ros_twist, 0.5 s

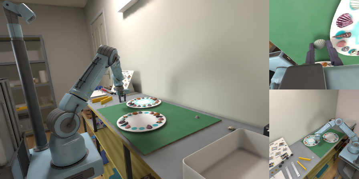R 487 347 913, 0 0 -100, 100 -6 0, 30. Camera 58 -699 1221, 46 86 -20, 87 -49 -9

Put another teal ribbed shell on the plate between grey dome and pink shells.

twist: {linear: {x: 0.065, y: -0.260, z: -0.003}, angular: {x: 0.01, y: 0.01, z: 0.51}}
gripper: {position: 0.020}
